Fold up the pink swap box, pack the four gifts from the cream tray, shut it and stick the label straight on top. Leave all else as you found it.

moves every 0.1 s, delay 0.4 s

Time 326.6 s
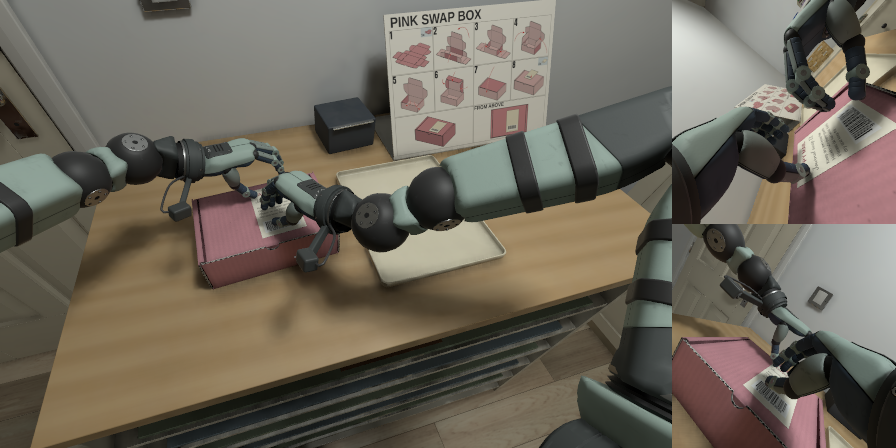C549 R478594339444580522452447570017t512524605i517553606m503554605r490554602e576533304 L471596360544587524425550457051t512492605i518429605m503429605r489429602e405551275 E486549

R547487509 L501508497
R544488508e538536476 Lt500500499
R527493505e523528488 L503498501
R510498502 L509492503e504501504
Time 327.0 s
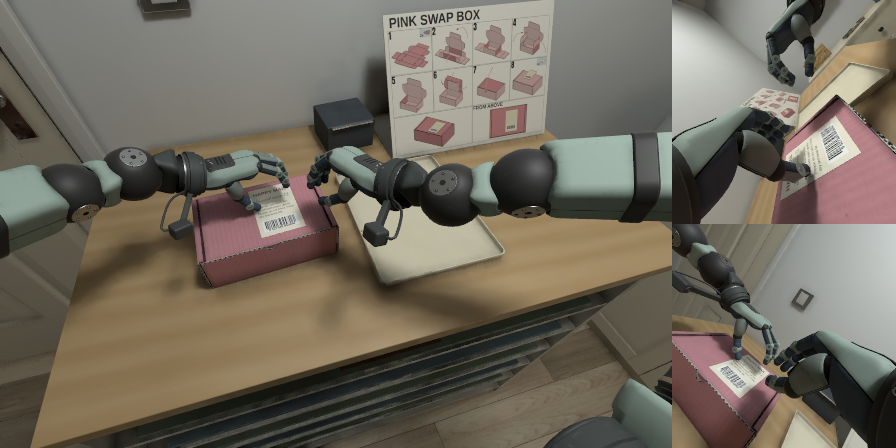C549 R498585342443580522452447570016t513525605i517553606m503554605r490554602e597536292 L474597352543587524425550457051t512492605i518429605m503429605r489429602e401548272 E486549

L522492507t500501500
R498498498 L531497510
L526504508
L512510503
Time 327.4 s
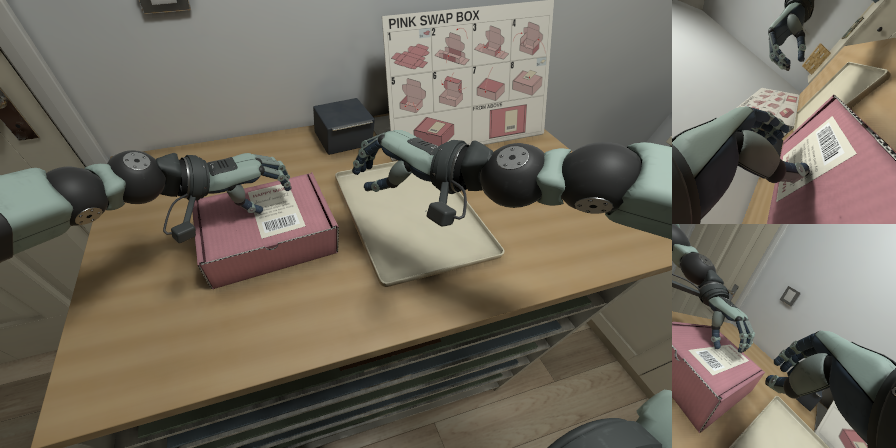C549 R513581345443579521452447570016t513525605i517553606m503554605r490554602e612549281 L475597352543587524424550457050t512492604i518429605m503429605r489429602e401548272 E486549

L502507499
hold
L499503499
hold
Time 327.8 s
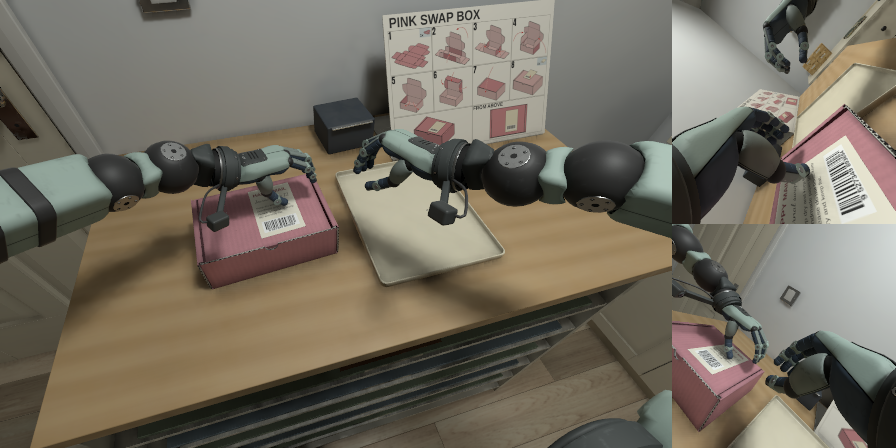C549 R513581344443580521452447570016t513525605i517553606m503554605r490554602e612549281 L486597356543587524425550457051t512492604i518429605m503429605r489429602e408549277 E486549

Lt500503500
hold
Lt500504500
Lt500504501
hold
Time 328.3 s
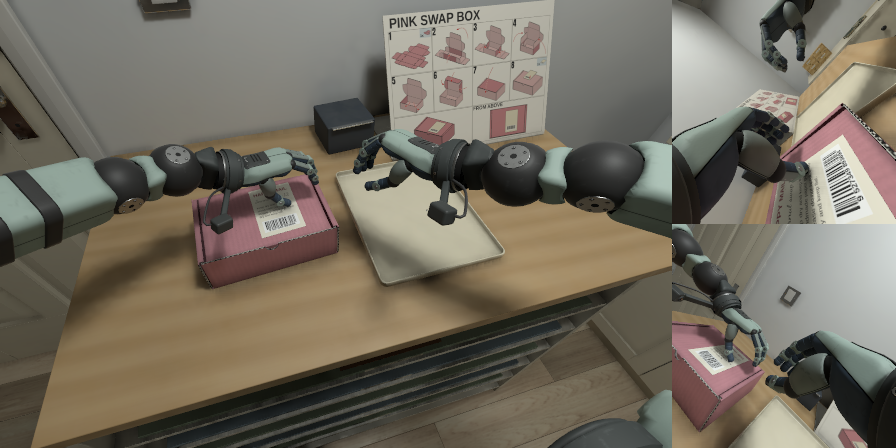C549 R513581345444580522452447570016t513525605i517553606m503554605r490554602e613549281 L486598356544587524425550457048t512490604i518429605m503429605r489429602e409550278 E486549

R499499499 Lt500505500
Lt500505500
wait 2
L496492497t500505500
L491482495t500506500
R499499499 L480477490t500501500
R499499498 L470479484t500498500
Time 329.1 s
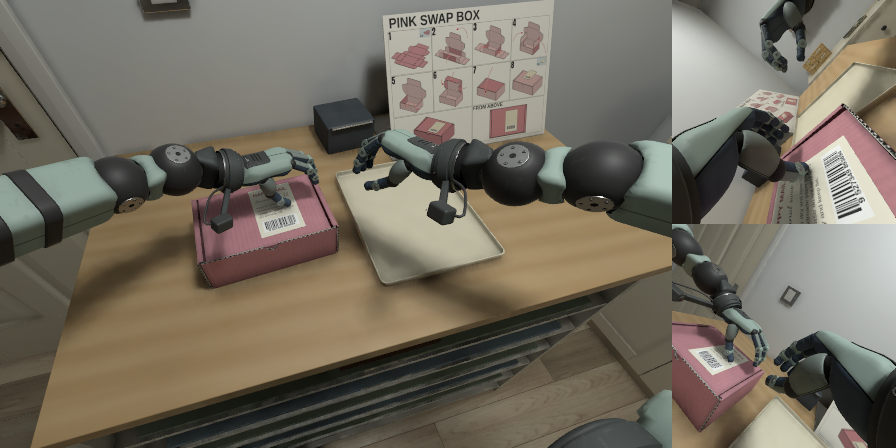C549 R512581345444580522452447570016t513525605i517553606m503554605r490554602e612549281 L486598356544587524425550457049t513491605i518429605m503429605r489429602e409549278 E486549

L463481481t500497500
L460483481
L459485480
L459486480t500499500
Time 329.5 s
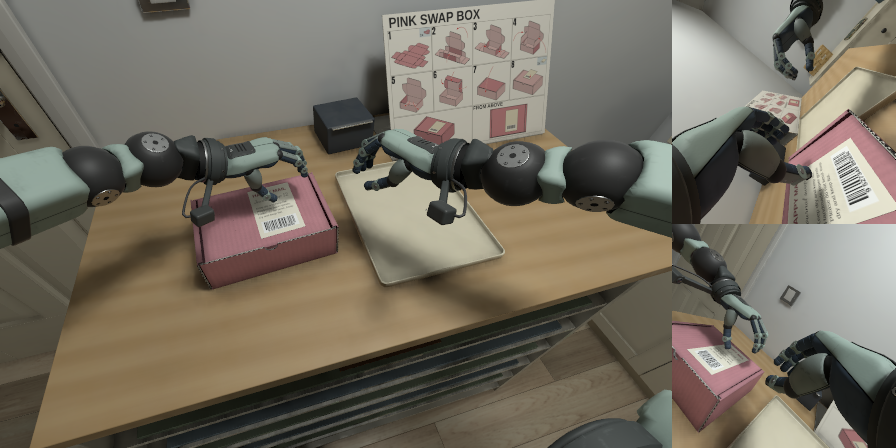C549 R512581345443580521452447570016t513525605i517553606m503554605r490554602e612549281 L480591353543587524425550457054t512495605i518429605m503429605r489429602e405546274 E486549

L459488480e479504472
L459489479e480506472
L459490479e484504473
L458490480e487503474
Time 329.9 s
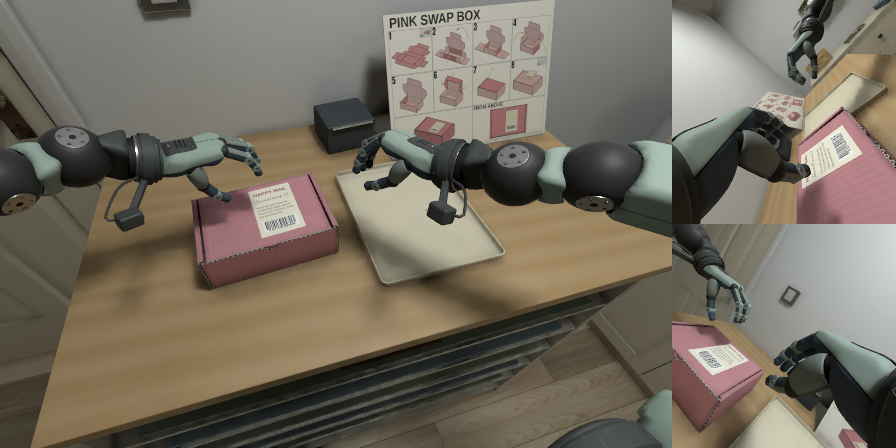C549 R512581345444580521452447570016t513525605i517553606m503554605r490554602e612549281 L465585346544587525425550457051t513493605i518429605m503429605r489429602e396543262 E486549

L459490480
L462491481
L477494488500501499500
hold
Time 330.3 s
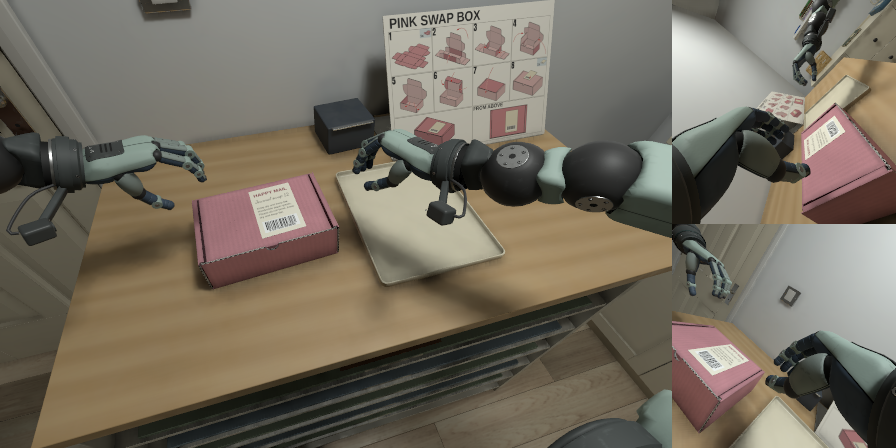C549 R512581345444580521452447570016t513525605i517553606m503554605r490554602e613549281 L445580337543587525425550457051t513492605i518429605m503429605r489429602e387544248 E486549

L500500500
hold
R502498499t500498500i500502500m500501500r500502500 L500499498t500502500i500498500m500498500r500498500
R508494498t500495500i500505500m500505500r500505500e506509496 L497496493t500505500i500495500m500495500r500495500
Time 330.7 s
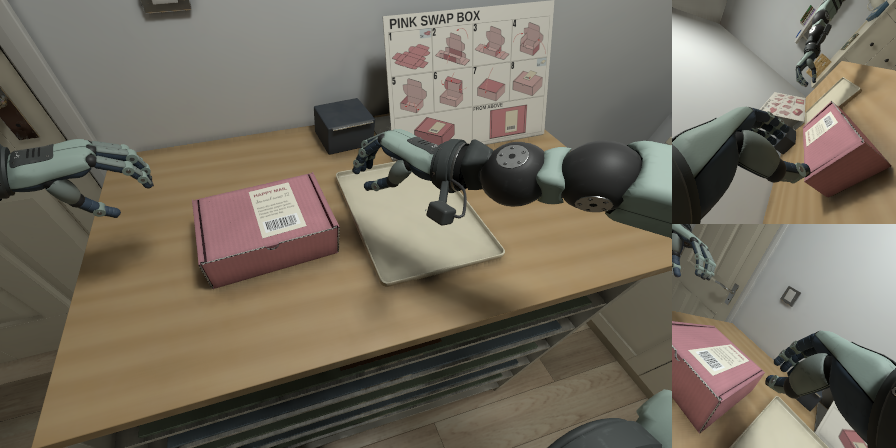C549 R512581345444580522452447570016t513525605i517553606m503554605r490554602e613549282 L432577331544586525425551458051t513492605i518429605m503429605r489429602e383546239 E486549

R515491498t500492500i500508500m500508500r500508500e511518493 L494493488
R519489498t500490500i500510500m500510500r500510500e511521492 L493492486
R520488499t500489500i500511500m500511500r500511500e510520492 L492492486
R519488499t500488500i500512500m500511500r500512500e508518493 L492493487
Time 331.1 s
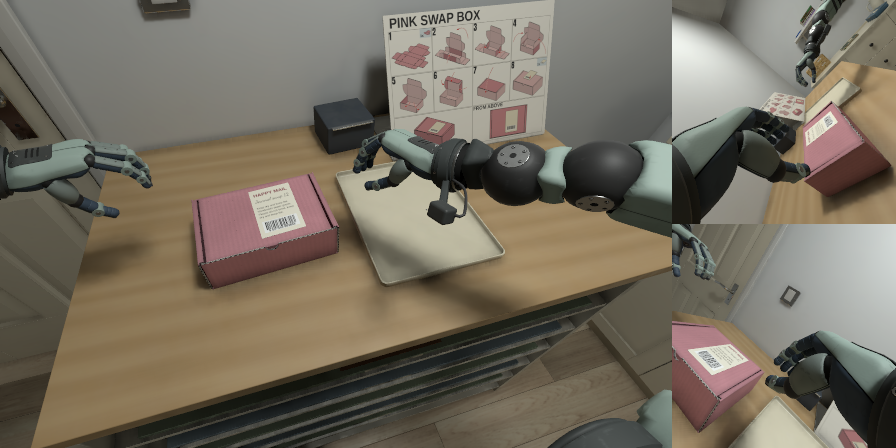C549 R513581345444580521452447570017t512524605i517554606m503554605r490555602e613549281 L431576330544586524425550458052t513493605i518428605m503428605r489428602e383546239 E486549

R517490499t500488500i500511500m500511500r500511500e506516495 L492493488
R511494499 L495495492
hold
hold
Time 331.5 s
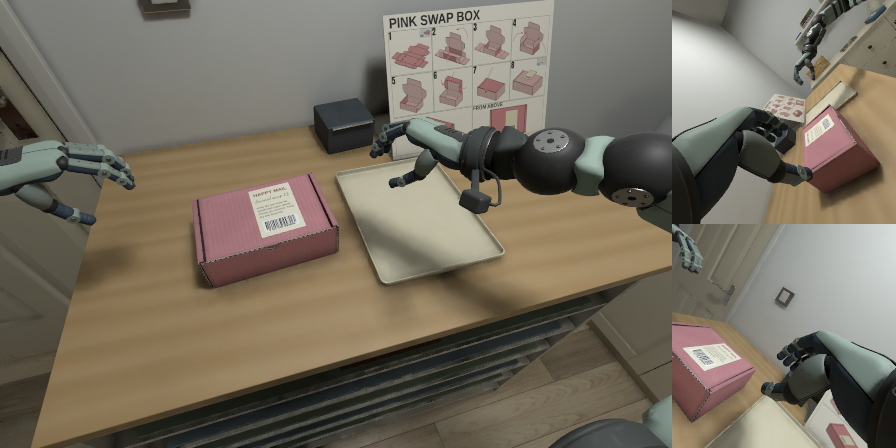C549 R521576345443579522452447570041t512513605i517566606m503567605r490567602e617558278 L428573325544586524425551458060t512497605i518425605m503424605r489424602e381546233 E486549

L500500499
hold
hold
hold
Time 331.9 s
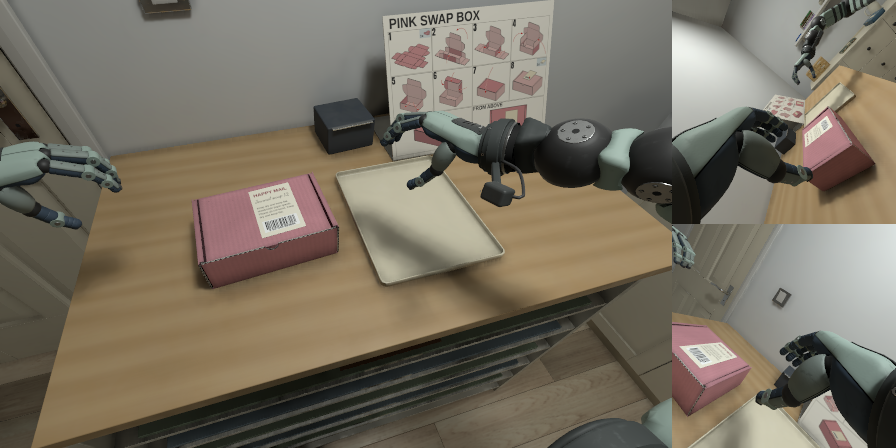C549 R525574345443580521452447570059t512503605i517575606m503575605r490575602e619562276 L426572323544586524425550458060t512497605i518425605m503424605r489424602e381547230 E486549

hold
hold
hold
hold
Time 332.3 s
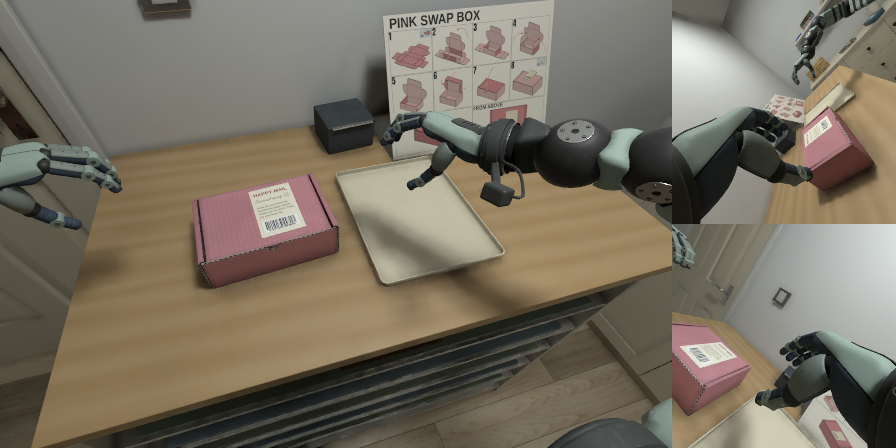C549 R525574345444580521452447570060t512503605i517575606m503576605r490576602e619562276 L426572322544586524425550458060t512497605i518425605m503424605r489424602e381547230 E486549

hold
hold
hold
hold
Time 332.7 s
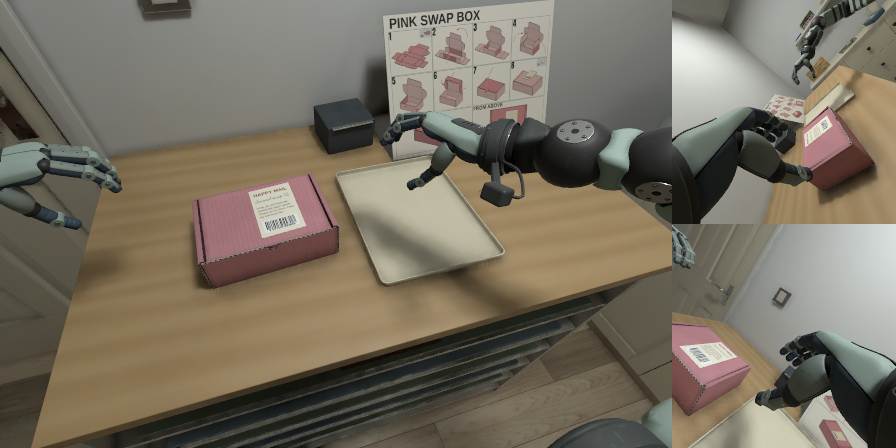C549 R525574345444580521452447570060t512503605i517575606m503576605r490576602e619562276 L426572322544586524425550458060t512497605i518425605m503424605r489424602e381547230 E486549

done
